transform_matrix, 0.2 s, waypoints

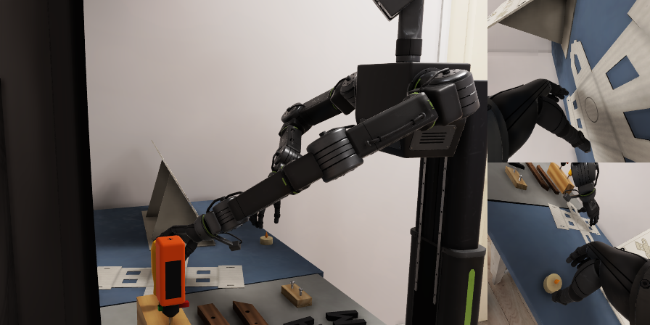R 369 -182 67, 0 0 -100, 88 47 0, 57, tips 12 4 105, 18 74 106, 3 75 105, -10 76 102, -23 76 91. L 682 -3 41, 68 18 -71, -31 95 -5, 81, tips 13 10 103, 18 -89 104, 3 -90 105, -11 -90 102, -24 -88 86. Base. Camera 792 1138 487, -25 -95 -17, -97 25 1
right matrix: -0.470 0.883 -0.001 0.369 0.883 0.470 0.000 -0.182 0.001 -0.001 -1.000 0.067; gripper: 0.057; thumb: 0.012 0.004 0.105; index: 0.018 0.074 0.106; middle: 0.003 0.075 0.105; ring: -0.010 0.076 0.102; little: -0.023 0.076 0.091
left matrix: -0.662 -0.306 0.684 0.682 -0.251 0.951 0.182 -0.003 -0.706 -0.051 -0.706 0.041; gripper: 0.081; thumb: 0.013 0.010 0.103; index: 0.018 -0.089 0.104; middle: 0.003 -0.090 0.105; ring: -0.011 -0.090 0.102; little: -0.024 -0.088 0.086
base: 0.000 0.000 0.000

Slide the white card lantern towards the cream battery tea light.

right matrix: -0.469 0.883 -0.006 0.369 0.883 0.469 -0.003 -0.183 0.000 -0.007 -1.000 0.067; gripper: 0.058; little: -0.023 0.078 0.091
left matrix: -0.663 -0.306 0.683 0.683 -0.252 0.951 0.181 -0.002 -0.705 -0.052 -0.708 0.041
base: 0.000 0.000 -0.001
